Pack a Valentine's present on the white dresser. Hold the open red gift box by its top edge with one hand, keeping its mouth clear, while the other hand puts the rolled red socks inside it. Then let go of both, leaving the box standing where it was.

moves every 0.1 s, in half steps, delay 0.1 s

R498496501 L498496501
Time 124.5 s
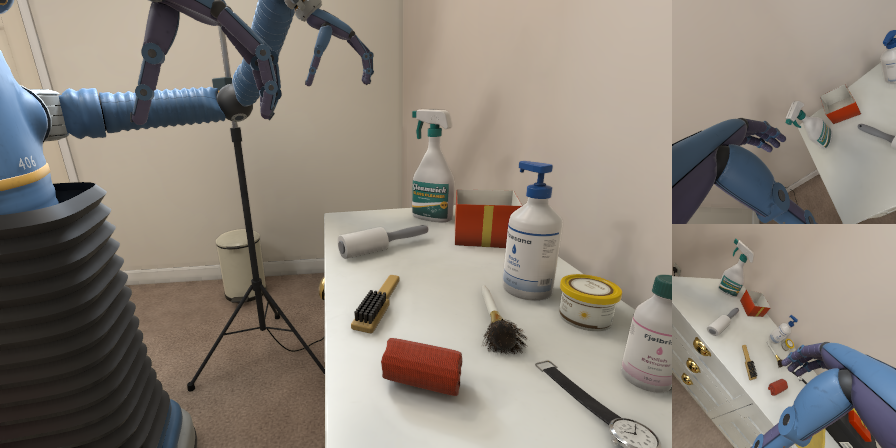C519 R464500363500600500598500518116t515473639i523611642m506611642r489611637e350443275 L504490488500600500402500483116t515527639i523389642m506389642r490388637e420500572

Lm500502500
Li497500500m499521499r500512501
Li494500500m498554482r499551491
Li493500500m500567458r500572464
Li495500500m502549443r502561437
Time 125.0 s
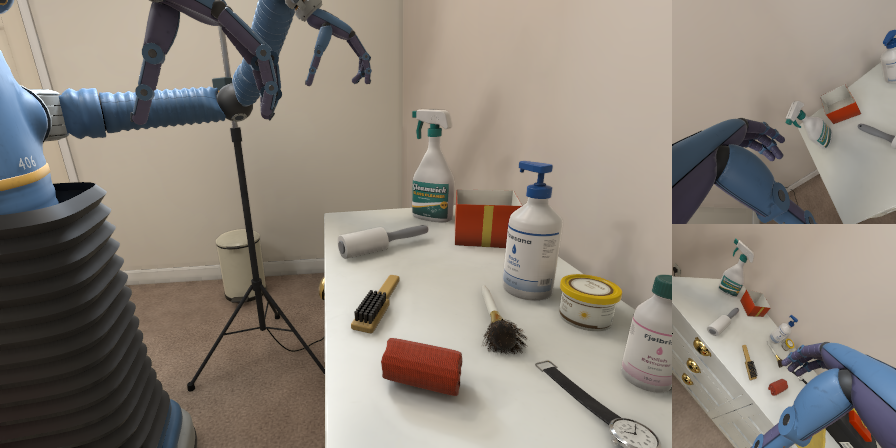C519 R464500363500600500598500518116t515473639i523611642m506611642r489611637e350443275 L504490488500600500402500483102t515527639i518389642m504431632r489425634e420500572

Lr502528446
Lm501505482
Lm500501495r501500491
Lt500499500
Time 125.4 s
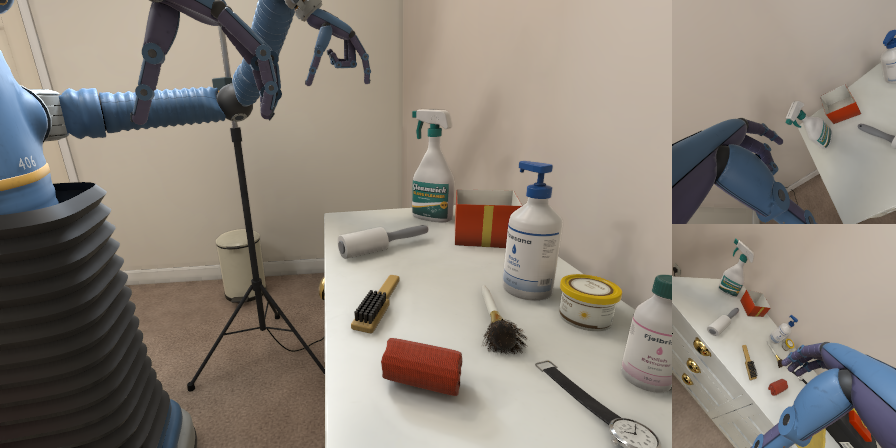C519 R464500363500600500598500518116t515473639i523611642m506611642r489611637e350443275 L504490488500600500402500483085t515527639i515389642m506465582r491469572e420500572

R497502497500498500500t500503501i500496500m500496500r500496500 L501502498501502498500t500496502i500504500
R496510491500494500500t500506502i500493500m500493500r500493500 L507508491501504496500t500493502i500508500
R498524479502490501500t500509502i500490500m500490500r500490500 L518518480504506495500t500490502i500510500
R499536466502486499500t500510501i500490500m500490500r500490500 L528526468506508493500t500489501i500510500
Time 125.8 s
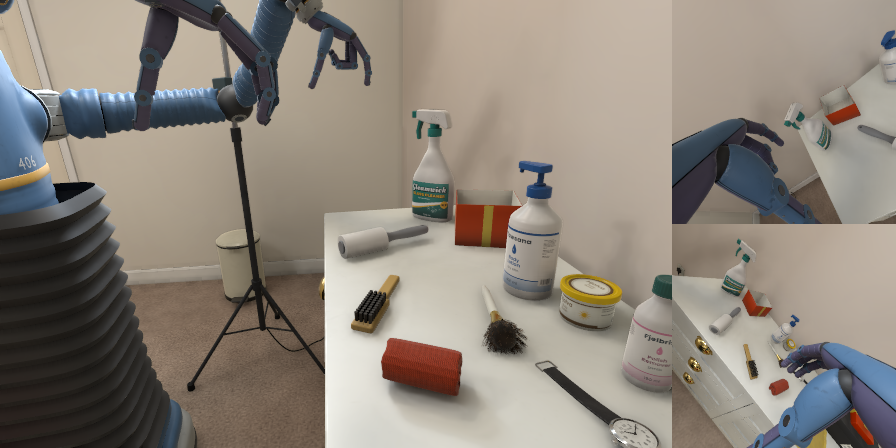C519 R464502362500600500598500521113t515478640i523605642m506606642r490606637e350446274 L505492486501600501401502484077t515522640i515395642m506466581r492469570e420500572

R502550457502480499500t500509503i500490500m500489500r500489500 L537536459507512491500t500491503i500510500
R504556451504476501500i500495500m500495500r500495500 L542542454507514490500t500489501i500510500
R512560451504476501500t500505500i500495500m500495500r500495500e498598472 L546546455507514490500t500489500i500511500
R517562455502476501500t500508502m500499500r500496500e498562485 L546546455507516490500t500490498i500511500
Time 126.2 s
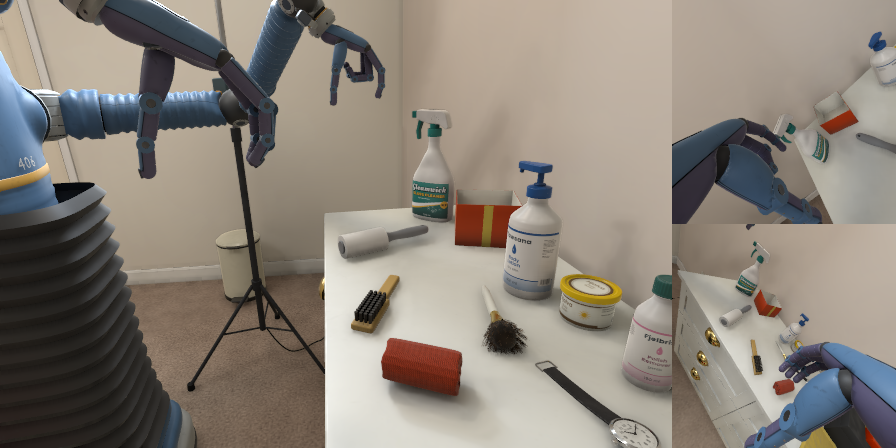C519 R466514352499600504594500535092t515487643i523595642m506595642r490595637e349467265 L515501477507600506401508493055t515507644i515408642m506466581r492469570e423503566

R526562460502478501500t500520504i499490500m500494500e507552490 L549546458509516490500t500495500i500511500
R536560462502478501500t500500499i500498500m500498500 L551546459508514488500i500510500
R545558465502478501500t500505502i500495500m500497500 L552546457508514488500t500498498i500510500
R554556470504478501500t500517500i500489499m500493499 L554546457507514490500t500495498i500505500
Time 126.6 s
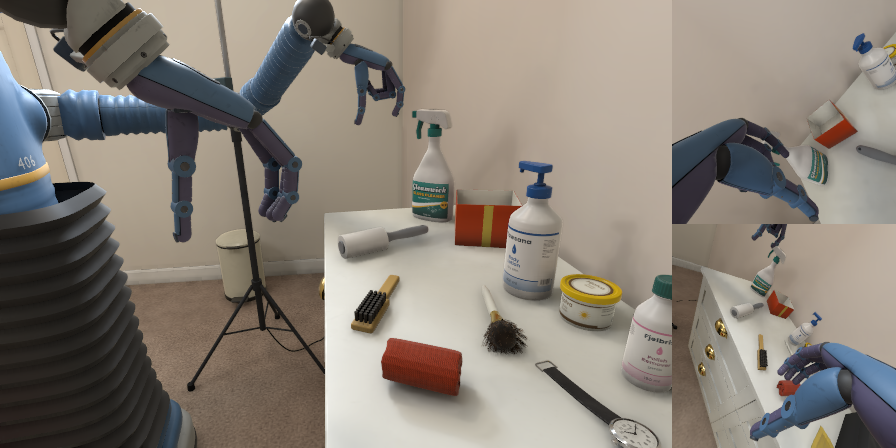C519 R473528344498600505586499550078t515496645i523588642m506590642r490591637e350478263 L526511468515598511401515505044t515503644i515422642m506466581r492469570e426507559

R559548477504480499500t500497496i500502500m500501500 L555542462507514490500t500495500i500504500e515512456
R559542484502480499500t500491495m500502500e574674519 L553540467507512490500t500493501
R559536490502482501500t500486495e580662533 L553538474505512489500
R566532496502482501500 L557538475505512489500t499495501
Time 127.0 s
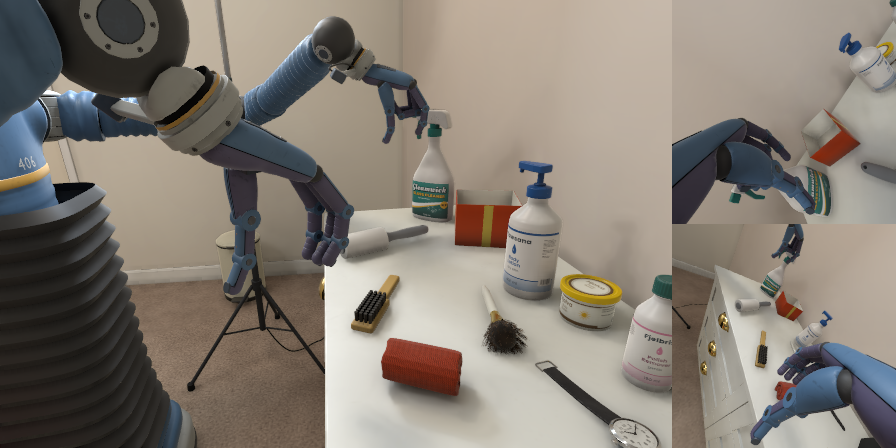C519 R485539339497600508578498563079t515495642i523589642m506590642r490591637e361507264 L539521460523596515403521515035t516496643i515428642m506465580r492469570e429509550

R571534499502480501500 L564540481507512490500t499496500
R577534501501480498500 L566542486507514490500t499496500
R576532503501482498500 L568542496507514490500t500496500
R576530505502482499500 L566544509505512489500i500504499m500501499r500499499
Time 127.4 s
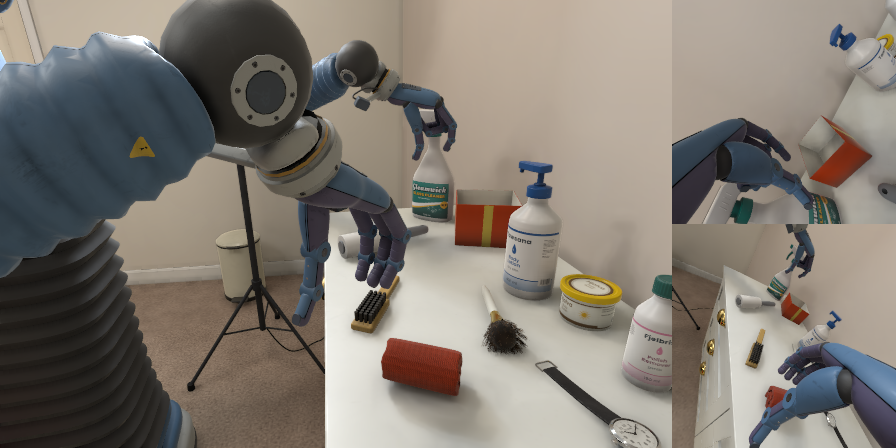C519 R501547339495599509568496573082t515493641i523590642m506590642r490591637e379531274 L554530456531594518407526526031t515492644i515428642m506465580r492469570e431512542

R571530508502482499500 L557546518505512491500t499499500i500501500m500501500r500499500e506516471
R564528510500486500500 L543550525505510491500t499499500i500499500e502520484
R550526508500488500500 L525544522504508493500t499499500r500500501
R531520507501492498500 L510536515504506495500
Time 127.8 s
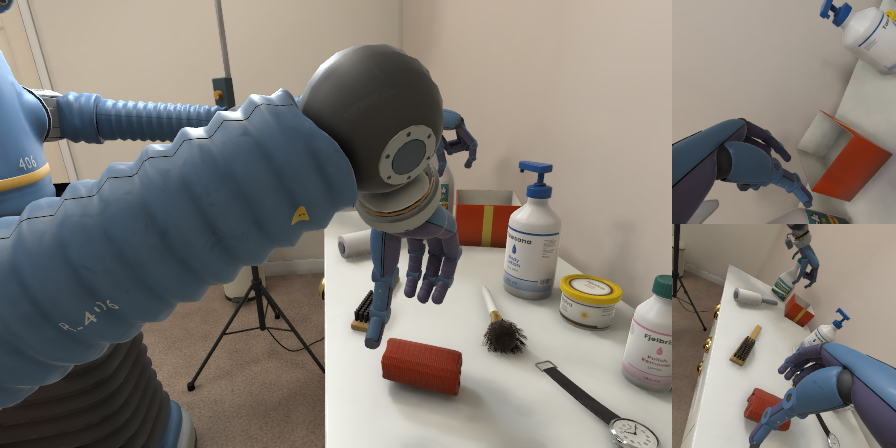C519 R516554340493599510559496581082t515493641i523590642m506590642r490591637e395541286 L565541460537591519411530534029t516491644i515429642m506465580r491468570e431516538

R513514504501496498500 L502522509501504496500
R502504501 L497508503501502498500
hold
L498496501
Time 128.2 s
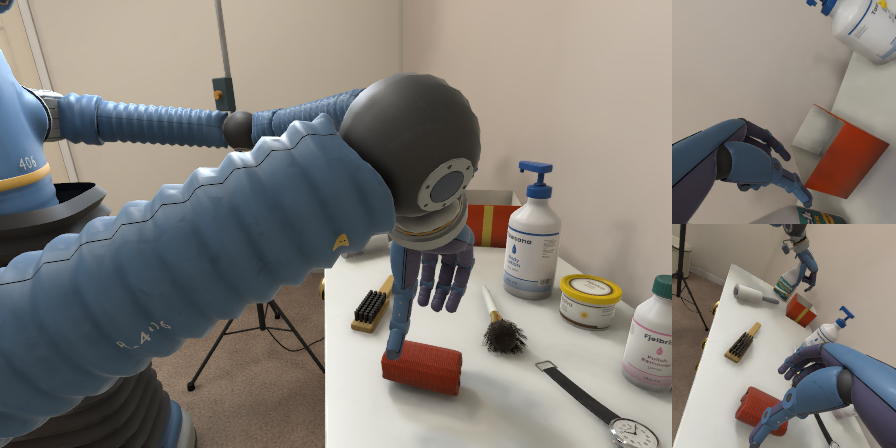C519 R519557341493599511556495582082t515493641i523590642m506590642r490591637e399543290 L566546461540590519412531537030t516491644i515428642m506465580r492468571e430519539

R499496502
R499496502
hold
R496492501 L497492503
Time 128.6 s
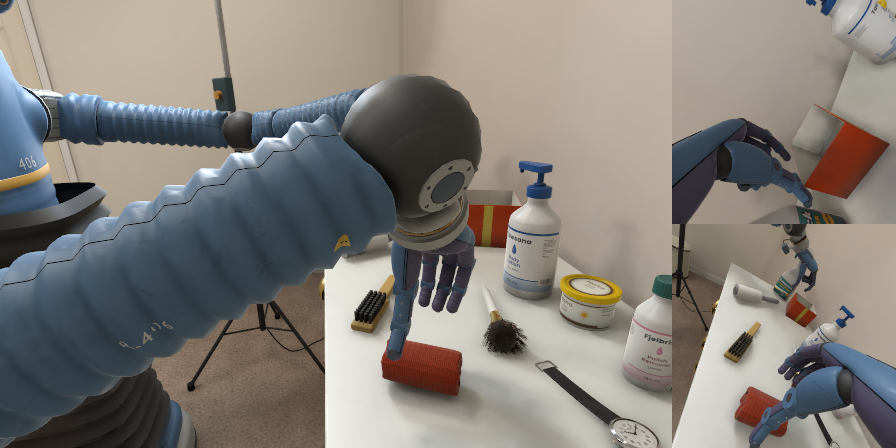C519 R520557341493599511557495582082t515493641i523590642m506590642r490591637e399544290 L567546461539590519412531537030t516491644i515428642m506465580r492468571e430519539

R496490501 L495490503
hold
R498494501500498500500
hold
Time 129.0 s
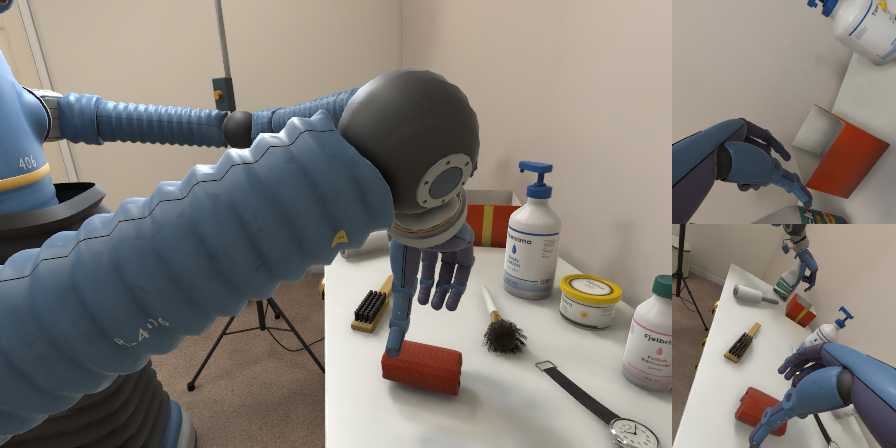C519 R519557341493599511557495582082t515493641i523590642m506590642r490591637e399543290 L566545461539590519412531537030t516491644i515428642m506465580r492468571e430519539

hold
R498512501t500504501i500497500m500497500r500496500 L498508501t499496500i500503500
R498530499t500502501i500499500m500499500r500495500 L498520501501502498500t499493500i500507500
R499546498t500506502i500497500m500498500 L499534504t499490500i500509500
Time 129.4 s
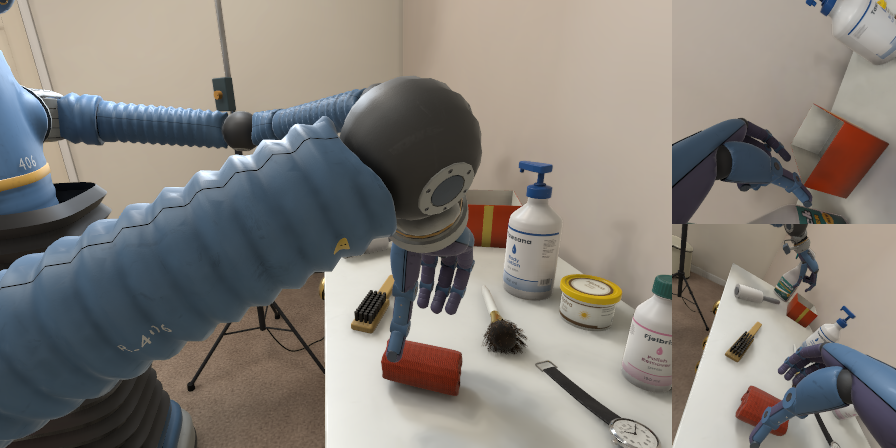C519 R519559340493599511556495583079t515494642i523588642m506589642r490589637e399544290 L566547461540590519412531537027t516489644i515429642m506465580r492468571e430520539

R498548499t500502500m500498500r500499500 L498536506t499489500i500505500
R498542501t500499500i500499500m500499500r500499500 L498532506t499495500i500505500
R498530501t500504501i500496500m500497500r500495500 L498524506t499499500i500501500
R498514501t500500499i501500500m500500501r500499500 L498510506t499496500i500505499m501501499r500500498e501504490
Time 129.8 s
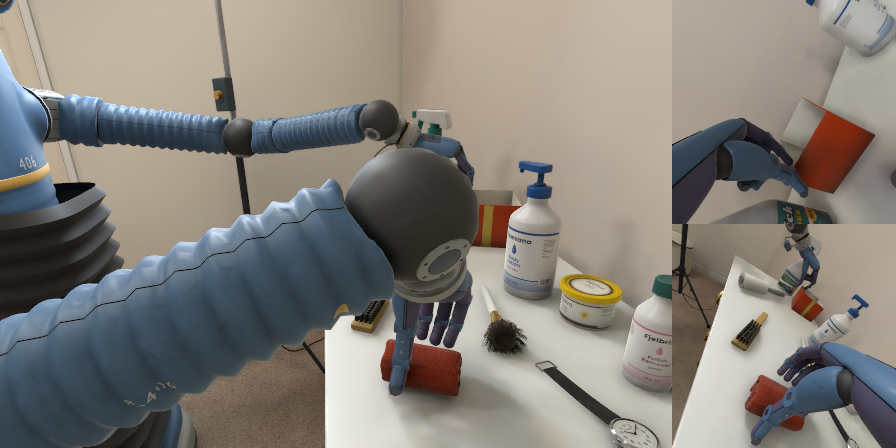C519 R519569340493599511556495583076t515496642i523587642m506587642r490586637e397547290 L567555462540590519413531538014t516480644i515437642m506464580r492468571e429524540

Rt500504501i500498500m500499500r500497500 Lt499498500i500501500m500501500r500501500e503498488
Rt500499500i501500500m500499500r500502500 Li500501500
Ri500499500 Lt499496500i500503499m500501498r500500499
Rt500499499 Lt499500500i500499500m500501501r500499500
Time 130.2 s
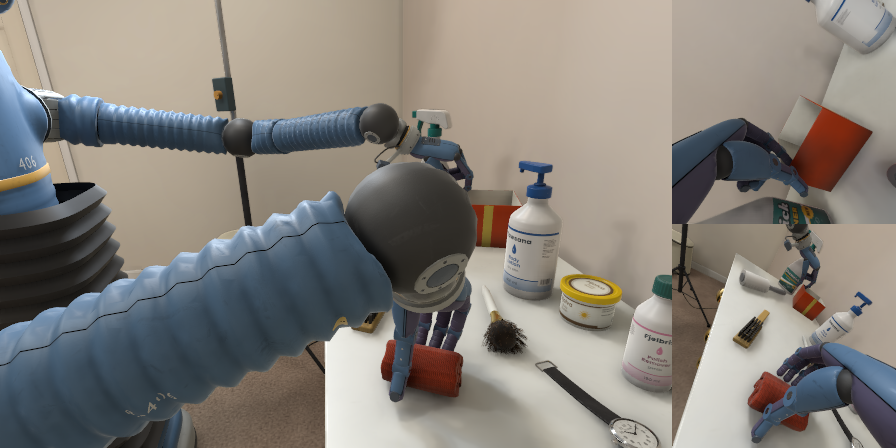C519 R519570340493599511556495583072t515498643i523585642m506586642r490584637e396548290 L567556462540590519413531538013t516480645i515439642m506464580r492469570e429525540

Lt499496500i500503499m501501499r500499499
Ri500498500m500498500r500498500 Lt499499500i500499501m500501501r500500501
R498498499t500503501i500495500m500495500r500495500 L496498501t499496500i500503501
Rt500506501i500492500m500492500r500491500 L496500501t499496500i500503501
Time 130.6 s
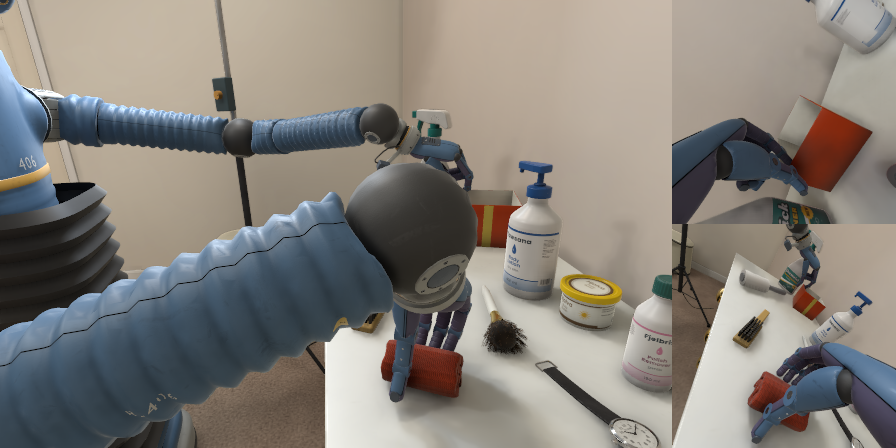C519 R519570340493599511556495583070t515498642i523584642m506584642r490584637e396548290 L567556462540590519413531538011t516478645i515440642m506464580r492468570e429525540

Rt500509501i500490500m500490500r500490500 Lt499496499i500505500m500501501
Rt500511501i500489500m500489500r500489500 Lt499496499i500506500
R498496501t500512501i500489500m500489500r500489500 Lt499496499i500506500
Rt499512501i500489500m500489500r500489500 Lt499495499i500506500m500501501
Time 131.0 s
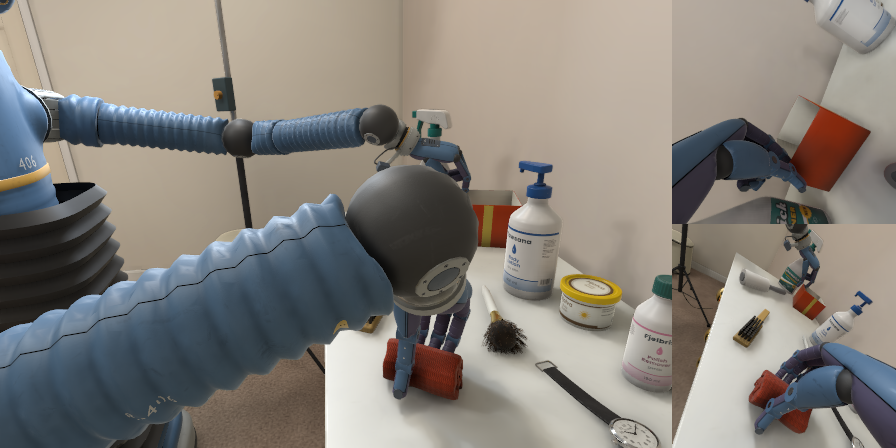C519 R519571340493599511556495583049t515508644i523572642m506572642r490572638e396548290 L567556462540590519413531538003t516473644i516445643m506464580r492468570e429525540

Rt499512501i500488500m500489500r500488500 Lt499495499i499506500
Rt499499500i500488499m500488499r500488500 Lt499495499i499506500
Rt500504501i499497499m500498499r500494499 Lt499495498i500505499
Rt500511501i499496498m500499498r500496499 Lt499498499i501504498
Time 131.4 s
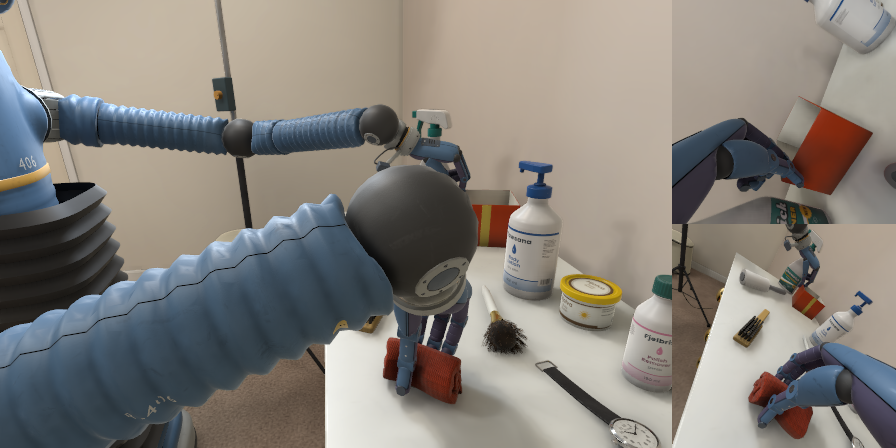C519 R519571340493599511556495583034t515511644i524560643m506560643r490559639e396548290 L567556462540590519413531538000t516468644i515451643m506465581r492468570e429525540

Rt500517501i499495497m500499498 Lt499495499i502508496m500501498r500500498
Ri499494498 Lt499492500i502512494m501500496r500500496
Lt499490499i502512494
Rt500511500r500497499 Lt499489499i502513494m500500496r500500496
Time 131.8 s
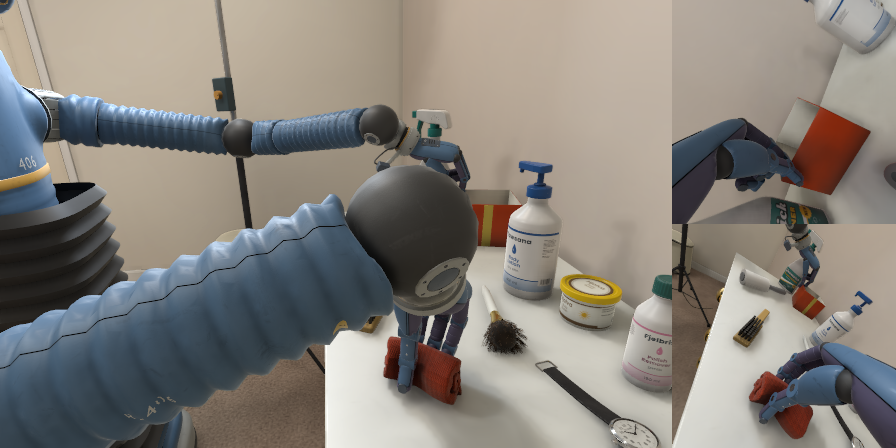C519 R519571340493599511556495583028t515518645i523560642m506561642r489559638e396548290 L566556462540590519413531538000t517467644i515452642m506464579r492468567e429525540

R499494502i499494498m500497499 Li501512495m500500496r500499496
R499480504500498500500 Li501512495m500500496
R499464510t500511500m500496499r500496499 Lm500500496r500499497
R501444527500498500500i500493498 Lm500500496r500499497
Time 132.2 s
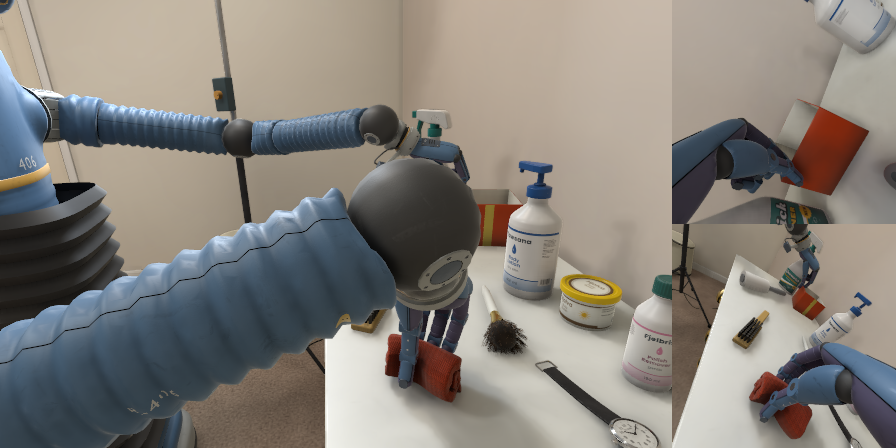C519 R520569340493599511555495583027t515519645i523561642m506561642r489559638e397548291 L567556462540590519413531538000t516466644i515452643m506464577r492467563e429525540

R505432549500496500500e536486521
R513436572501494498500m500496499 Lm500500496r500499497
R518448588501494498500t500511501i499493498r500497499
R524462598 Lr499498498
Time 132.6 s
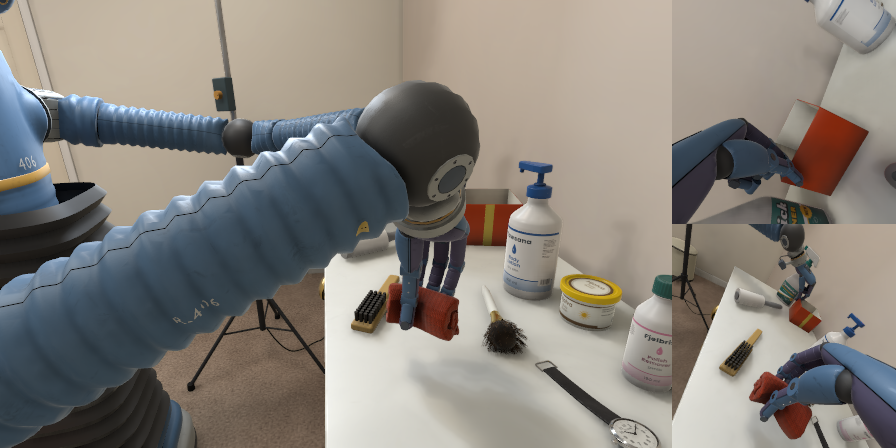C519 R522557352493599511553494585025t515520644i524560642m506561642r489557638e403545294 L566556462540590519413531538000t516466644i515452643m506464576r491466559e429525540

R528468598500496500500m500496499
R533472597500494500500i499493498
R537474598502494499500
R541476597502496499500
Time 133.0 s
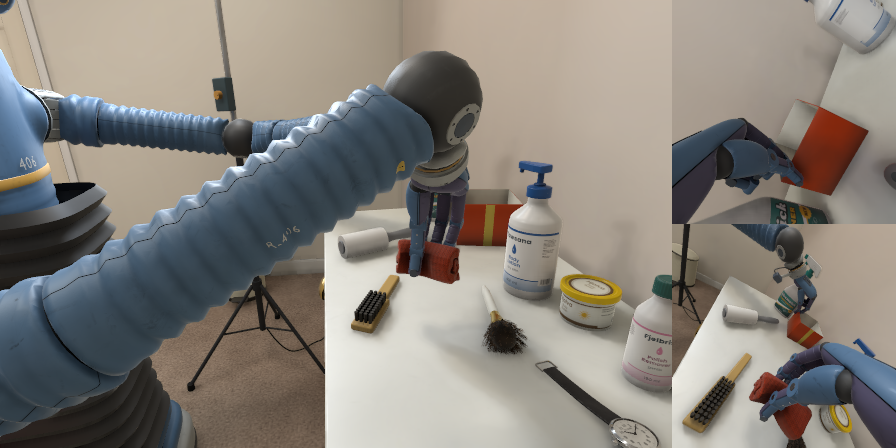C519 R528551372492599511549495587025t516520645i523560642m506560642r489557638e415546306 L567556462540590519413531538000t516466644i515452643m506464576r491465558e429525540

R544480594501496498500
R546478592501496498500 L498496499
R549478591501496498500
R551476590501494498500
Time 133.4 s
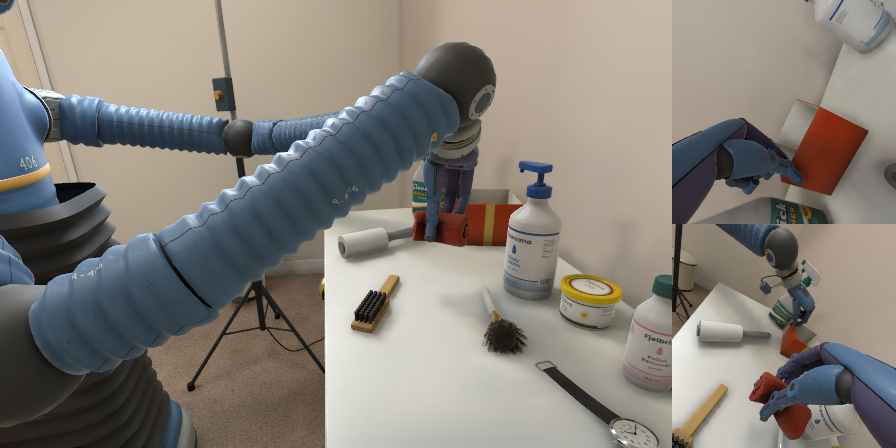C519 R538548392492599512547493588025t516520645i523560642m506560642r489557638e428545321 L567557462540590519413531538000t516466644i515452643m506464576r491465558e429525540

R554476588501494498500
R556476587501496498500e558462589
R559476584501496498500
R560474582501496498500
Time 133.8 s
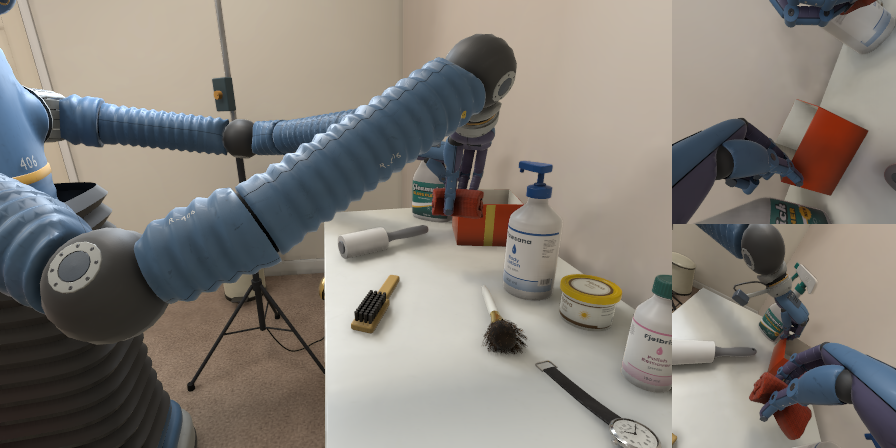C519 R551544410492599512543493590025t516520645i523560642m506560642r489557638e440539339 L567556462540590519413531538000t516466644i515452643m506464576r491465558e429525540

R562476580501496498500
R565476579499494498500
R567476577499494498500
R563480570
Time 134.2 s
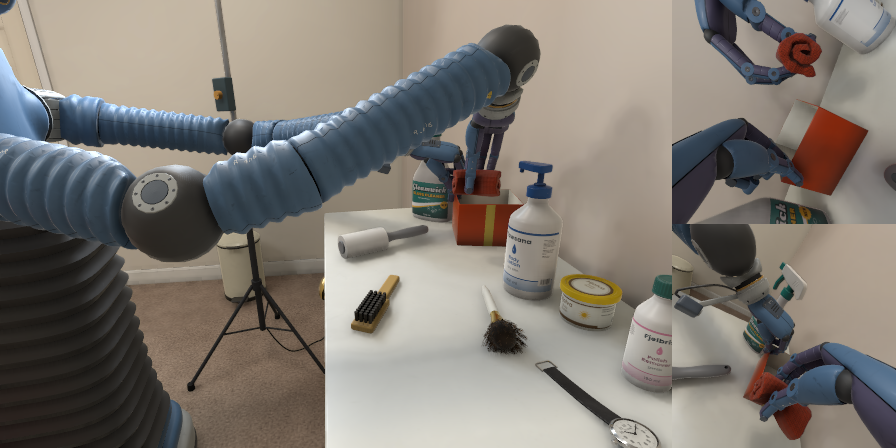C519 R565540427491599512539493592025t516520645i523560642m506560642r489557638e451527360 L567557462540590519413531538000t516466644i515452643m506464576r491465558e429525540

R557486562501498498500 L495494503
R540498549501496496500
R521506537
R508508517 L498496499
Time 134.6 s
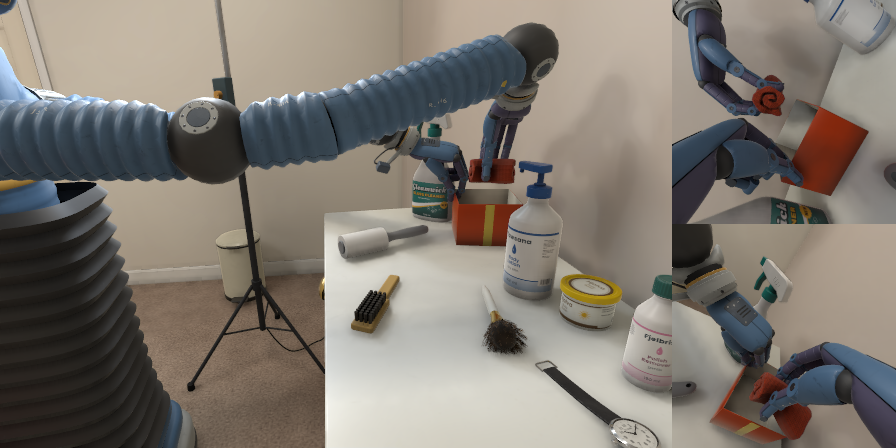C519 R576539439491599512537492593025t516520645i523560642m506560642r489557638e456509385 L566556462540590519413531538000t516466644i515452643m506464576r491465558e429525540

R498500506
hold
hold
R494508507503500497500
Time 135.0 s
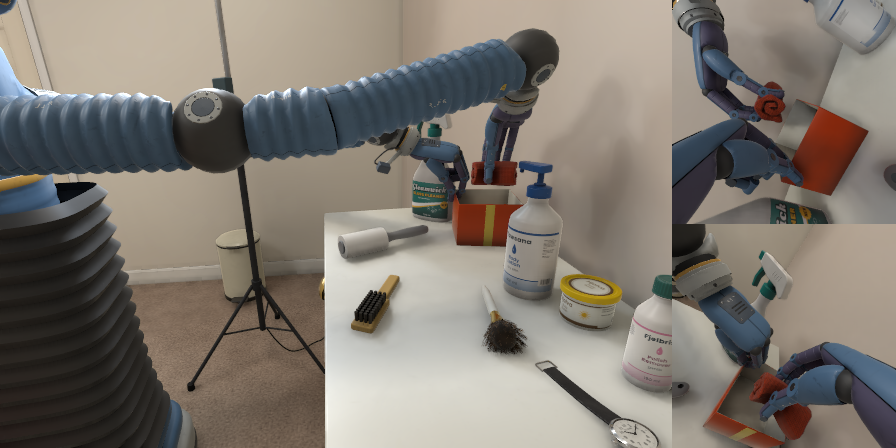C519 R577540441492599512537492593025t516520645i523560642m506560642r489557638e457507389 L567556462540590519413531538000t516466644i515452643m506464576r491465558e429525539

R495524511507500496500 L497496503
R493542517511502497500
R492550521511502497500
R493556519
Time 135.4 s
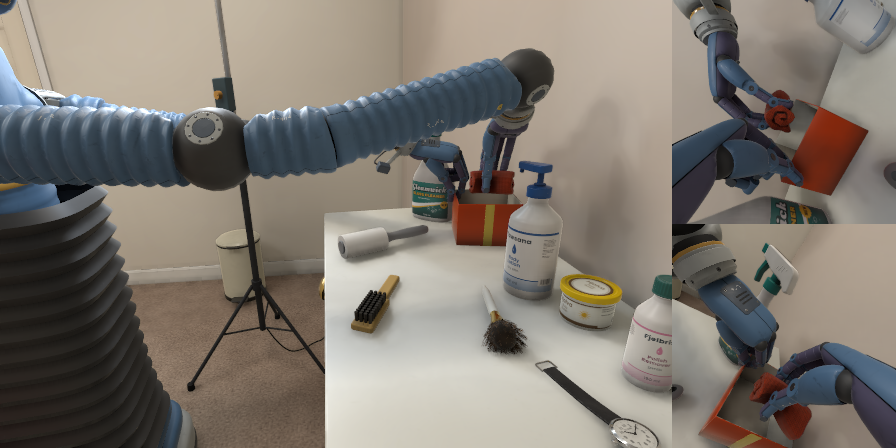C519 R577547444494598518537486592025t516520645i523560642m506560642r489557638e456513388 L567556462540590519413531538000t516466644i515452643m506464576r491465558e429525540

R493556517
R492558514501500498500
R491560508
R493550504
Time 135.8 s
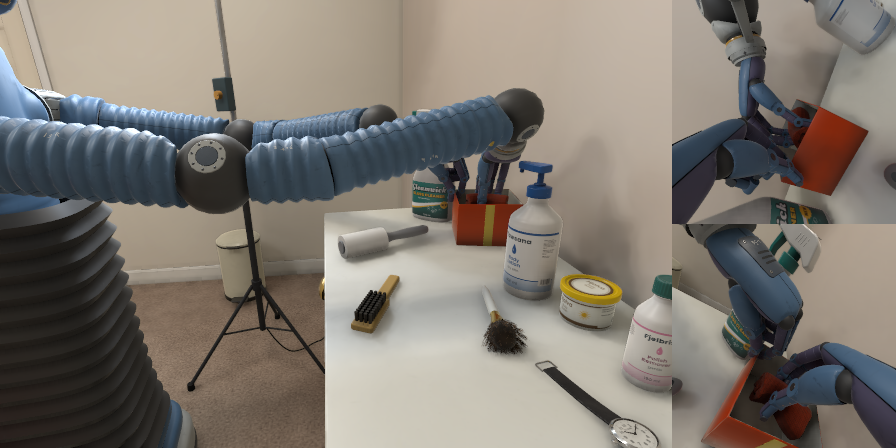C519 R577560447495598519537484591025t516520645i523560642m506560642r489557638e455521388 L566556462540590519413531538000t516466644i515452643m506464576r491465558e429525540

R493536502
R493524502
R491518502
R491508502
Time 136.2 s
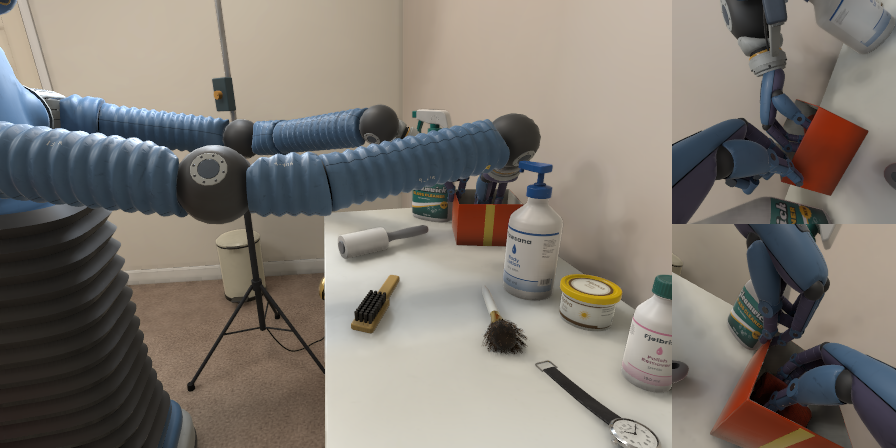C519 R577568447495598520537483591025t516520645i523560642m506560642r489557638e454526389 L567556462540590519413531538000t516466644i515452643m506464576r491465558e429525540

hold
hold
hold
Rt500505500i499498499m500501499r500502500
Rt499495500i500508500m500509500r500512500
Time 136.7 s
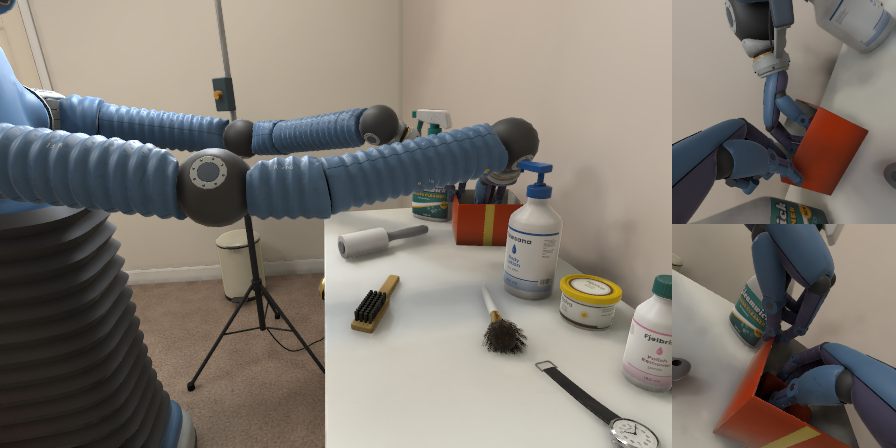C519 R577569447495598519537484591025t516520645i523560642m506560642r489557638e454527389 L567556462540590519413531538000t516466644i515452643m506464576r491465558e429525540

Rt499489499i500514500m500514500r501512499
Rt499489499i500513500m500512500r501513499
Rt500491498i500509499r501510499
Rt500496499i500503499r500506500
